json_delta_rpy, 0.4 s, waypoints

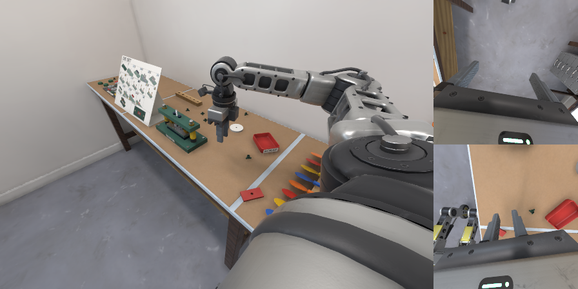R 393 -391 934, 0 0 -100, 28 -96 0, 26. L 450 187 1143, 0 0 -100, 0 100 0, 110. Base. Head -46 40. Camera 99 -61 1268, 53 -55 -64, -72 -70 0

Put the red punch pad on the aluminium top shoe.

{"right": {"position": {"x": -105.7, "y": 22.8, "z": -60.0}, "rotation": {"roll": 0.4, "pitch": 0.3, "yaw": 25.6}, "grip": 0.50}, "left": {"position": {"x": 0.0, "y": 0.8, "z": -0.7}}, "base": {"forward": -0.1, "left": 0.0, "turn_left": 0.0}, "head": {"pan": 0.1, "tilt": 0.0}}
